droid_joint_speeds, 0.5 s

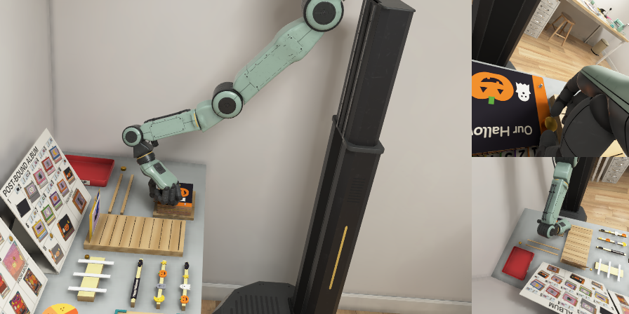R joints 4 31 35 19 -101 -152, 504 20 49, -2 2 -100, -83 55 3, 14, tips 22 33 128, 23 79 130, 8 53 89, -14 48 80. Torso joints 805. Base. Camera 450 1597 1071, -10 -88 -46, -99 5 12

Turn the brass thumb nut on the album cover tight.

[0.00, 0.02, -0.06, 0.00, 0.02, 0.00, 0.94, 0.000, 0.010, 0.000, 0.001, -0.009, 0.000, 0.000, 0.000, 0.000, 0.000, 0.000, 0.000, 0.000, 0.000, 0.000, 0.000]
